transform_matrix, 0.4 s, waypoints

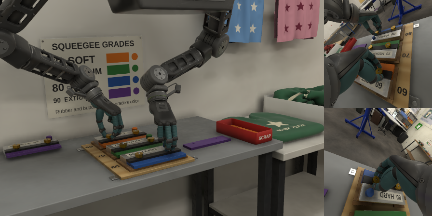R 52 -15 902, 1 1 -100, -94 35 -1, 21, tips 15 27 125, 24 63 125, 7 64 125, -10 40 66. L 290 68 902, 1 1 -100, 80 60 2, 17, tips 16 -30 124, 23 -63 125, 6 -62 125, -10 -43 56. Base. Camera -773 578 1236, 80 -56 -21, -58 -82 -3
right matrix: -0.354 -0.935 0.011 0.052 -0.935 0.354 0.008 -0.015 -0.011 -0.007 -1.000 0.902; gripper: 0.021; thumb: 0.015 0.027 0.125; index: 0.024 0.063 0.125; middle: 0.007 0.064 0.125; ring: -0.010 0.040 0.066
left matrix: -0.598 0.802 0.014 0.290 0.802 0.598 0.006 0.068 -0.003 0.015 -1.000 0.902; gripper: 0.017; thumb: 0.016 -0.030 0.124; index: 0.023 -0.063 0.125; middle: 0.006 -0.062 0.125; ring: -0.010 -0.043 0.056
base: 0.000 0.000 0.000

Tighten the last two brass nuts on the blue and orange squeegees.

right matrix: -0.288 -0.957 -0.002 0.051 -0.958 0.288 0.002 -0.018 -0.001 0.003 -1.000 0.903; gripper: 0.003; thumb: 0.016 0.037 0.122; index: 0.023 0.061 0.124; middle: 0.006 0.060 0.123; ring: -0.010 0.040 0.063
left matrix: -0.550 0.835 0.006 0.288 0.835 0.550 0.004 0.066 0.000 0.007 -1.000 0.902; gripper: 0.019; thumb: 0.016 -0.029 0.124; index: 0.023 -0.065 0.125; middle: 0.006 -0.064 0.125; ring: -0.010 -0.042 0.056
